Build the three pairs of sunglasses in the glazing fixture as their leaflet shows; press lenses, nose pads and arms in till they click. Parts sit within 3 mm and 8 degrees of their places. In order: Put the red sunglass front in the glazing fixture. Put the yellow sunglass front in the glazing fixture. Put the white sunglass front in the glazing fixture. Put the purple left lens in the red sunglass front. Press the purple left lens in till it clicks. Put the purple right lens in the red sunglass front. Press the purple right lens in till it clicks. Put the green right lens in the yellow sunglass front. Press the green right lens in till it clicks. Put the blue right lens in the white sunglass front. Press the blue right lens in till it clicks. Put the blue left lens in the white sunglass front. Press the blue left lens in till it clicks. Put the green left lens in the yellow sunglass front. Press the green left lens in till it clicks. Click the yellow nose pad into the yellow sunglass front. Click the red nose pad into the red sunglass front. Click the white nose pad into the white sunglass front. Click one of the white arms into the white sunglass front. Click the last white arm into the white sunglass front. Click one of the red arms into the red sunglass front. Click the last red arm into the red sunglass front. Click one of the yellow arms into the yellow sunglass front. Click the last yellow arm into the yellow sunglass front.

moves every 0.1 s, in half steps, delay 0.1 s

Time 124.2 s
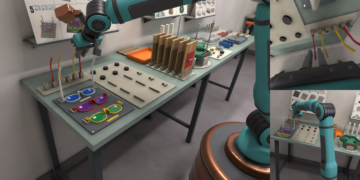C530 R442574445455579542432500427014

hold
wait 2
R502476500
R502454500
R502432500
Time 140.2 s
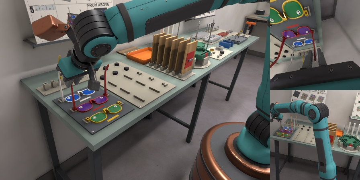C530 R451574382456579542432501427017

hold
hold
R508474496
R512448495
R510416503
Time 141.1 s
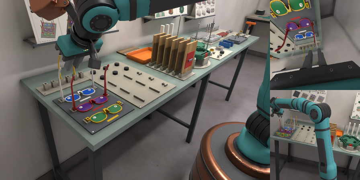C530 R451559385456579542432500427017

R424510634
R428512632
R433508624
R444508603
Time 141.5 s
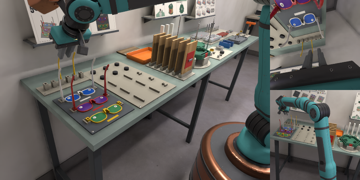C530 R439560408456579541432500427017

R457504578
R477500545
R491498520
hold
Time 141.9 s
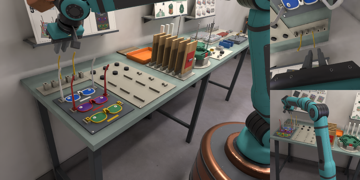C530 R430562423456579541432500427017

hold
R502498500
hold
hold
hold
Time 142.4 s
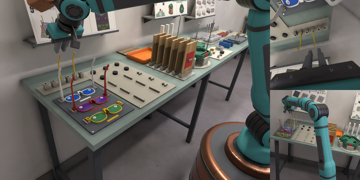C530 R430562424455579542432500427017

R502496498
hold
hold
R502498500
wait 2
R492526508
R483552515
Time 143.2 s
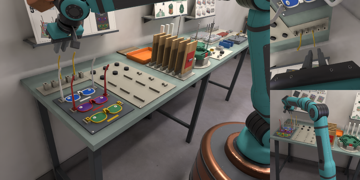C530 R430562424455579542432500427017

R477572521
R481566521
R489546515
R493526512
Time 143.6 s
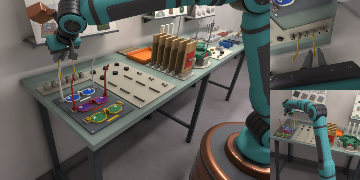C530 R426574427455579542432500427017

R498508506
hold
R502498500
R502498498500500500482
hold
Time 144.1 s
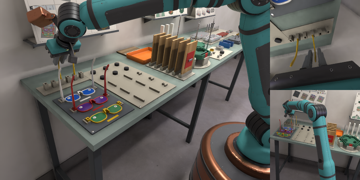C530 R425576428455579542432500427017

hold
hold
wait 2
R502476502
R502454502
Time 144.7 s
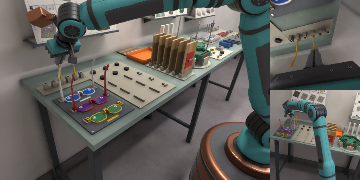C530 R425576428455579542432500427003

R502430500
R504426498
R519444491
R537466478
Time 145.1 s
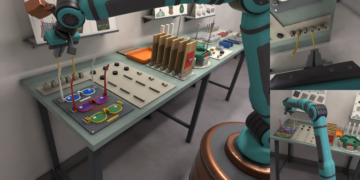C530 R425567428455579542432500427003

R570488460
R596498439
R611506420
R610508406
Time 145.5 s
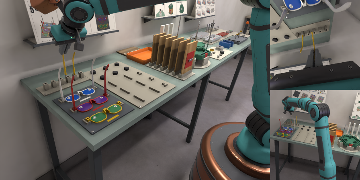C530 R435563422455579542432500427003

R598512393
R589512385498500498500
R575512374
R566510370
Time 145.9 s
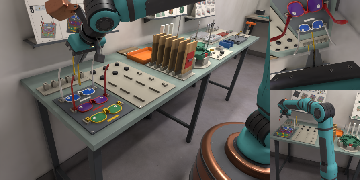C530 R453565403455579542432500427003

R554508367
R543510372
R530508392498500498500
R521504419
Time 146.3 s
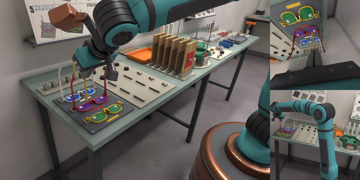C530 R463567380455579542432500427003

R513500455
hold
R502498496
hold
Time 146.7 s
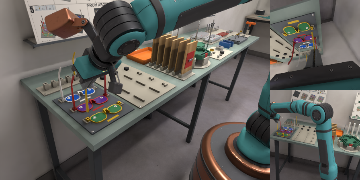C530 R466568369456580541432500427003

hold
R502514500
R502528500500502502500
R500532500
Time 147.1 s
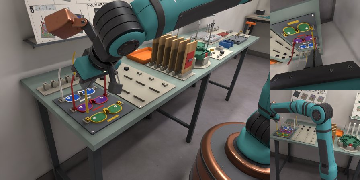C530 R466568369456580541432500427003

R500522502
R502514502
R504512502
R502512500
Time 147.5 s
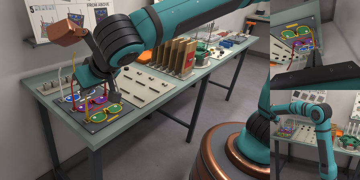C530 R466574369456579542431500427003

R500514502
R502514502
R500516502
R500516502
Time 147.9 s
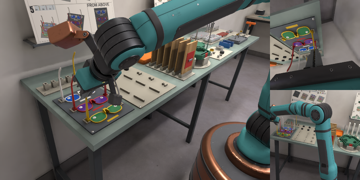C530 R466575369455579542431499427003

hold
hold
R500508504
R500500504498500498515
R500498504
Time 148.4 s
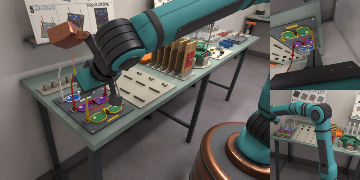C530 R466575369455579542431500427003

hold
hold
hold
hold
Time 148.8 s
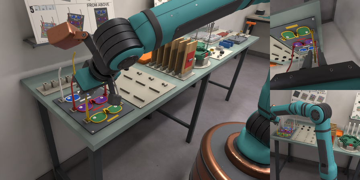C530 R466575369456579542431500427018

hold
hold
R502496502
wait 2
R506474498
R510450495
R514418503
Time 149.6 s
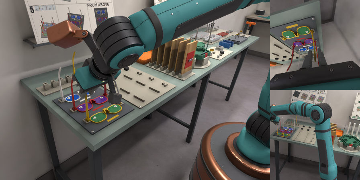C530 R466573369456579542431500427018

R509406521
R486426561
R466462602
R450492629
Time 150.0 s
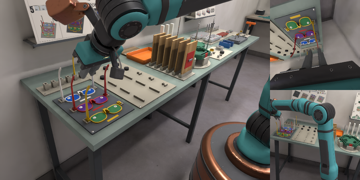C530 R466559374456579542431500427018

R446502639
R446502639
R446502639
R446504639502498502500
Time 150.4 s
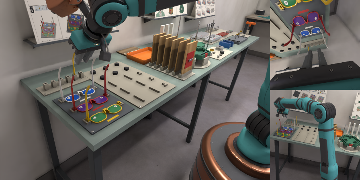C530 R456560398456580541431500427018

R446504639
R446502635
R449502627
R458504606
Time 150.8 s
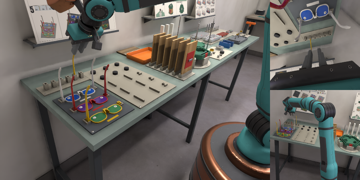C530 R446561422455579541432500427018

R469500580
R485500545
hold
hold
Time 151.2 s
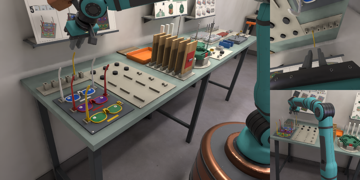C530 R441562436455579541432500427018

hold
hold
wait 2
R500496498
R500498498
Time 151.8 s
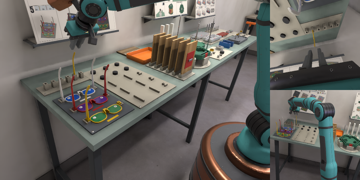C530 R441562436455579542432500427018

hold
R502498498
hold
hold
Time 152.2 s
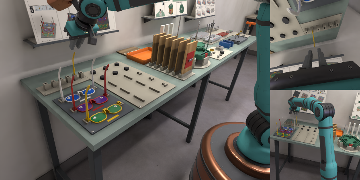C530 R441562436455579542432500427018

R494524508
R485552515
R479572521
R479568521
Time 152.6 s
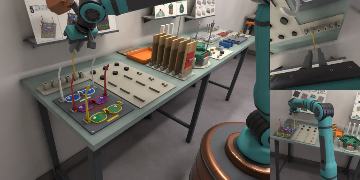C530 R439567437455579542432500427018

R487546515
R493526510
R498510504
hold
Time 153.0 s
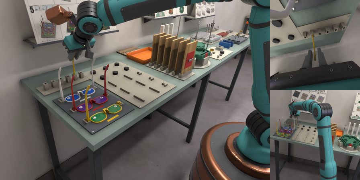C530 R436576440455579542432500427018

hold
R502496500500500500481
hold
hold
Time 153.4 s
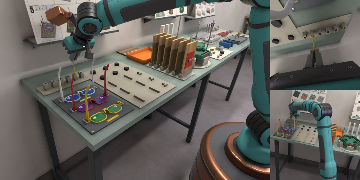C530 R436576440455579542432500427004

R502498500
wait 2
R502476500
R502454500
R502430500
R502428496
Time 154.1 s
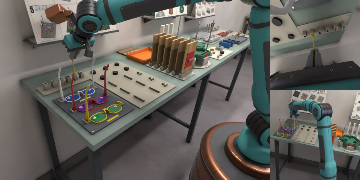C530 R436573440455579542432500427003

R507442480
R515466457
R527486421
R538500390
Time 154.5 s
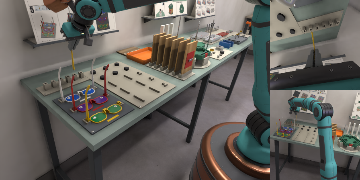C530 R437563437455579542432500427003

R555506373
R571510372
R593508385498500498500
R608510400
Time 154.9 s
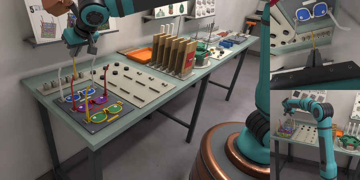C530 R445564416455579542432500427003

R625510417
R634510434
R639510450
R636508464498502498500
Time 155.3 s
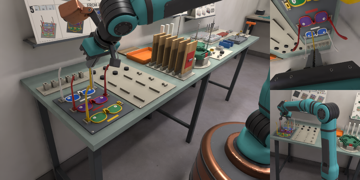C530 R466566400455579542432500427003

R616508477
R587504487
R550504495
R524500499
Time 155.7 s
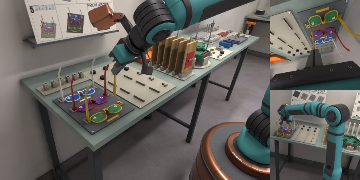C530 R487568394456579542431500427003

hold
hold
hold
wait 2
R502496504
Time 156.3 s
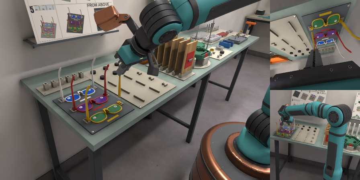C530 R489568394456580542431500427003

hold
hold
hold
R500514500
R500528500498498502500
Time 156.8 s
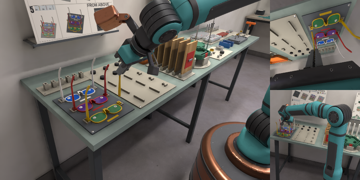C530 R489568395456580542431500427003

R500532500
R502524500
R504516500500500500500
R502514500
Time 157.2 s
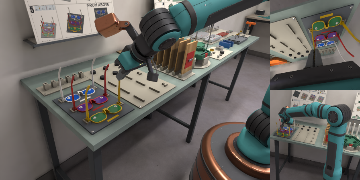C530 R489573394455580541432499427003

R502512500
R502514500
R500520502
R500522502
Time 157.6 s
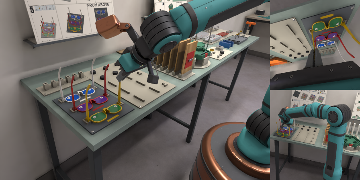C530 R490574394455579542432499427003

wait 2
R500514502
R500506502
R500504502
hold
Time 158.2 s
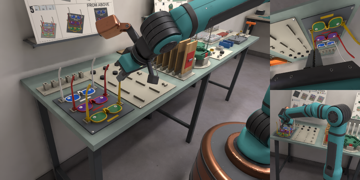C530 R490574394455579542432499427003

hold
R502496502
R502486502
R502470502
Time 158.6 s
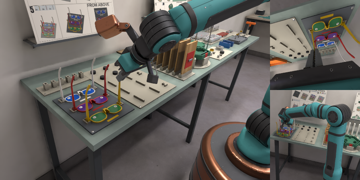C530 R489574394455579541432499427003

R502456500
R502464500
hold
R502494502
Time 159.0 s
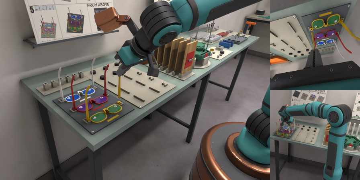C530 R489568394456580541432499427003

hold
hold
R502514500
R502530500
R502532500
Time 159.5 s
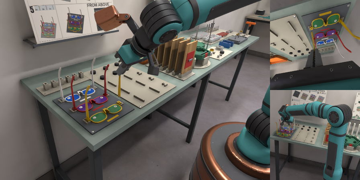C530 R489568394455580541432499427003

R502520502
R502510502
R502508500
R502508500
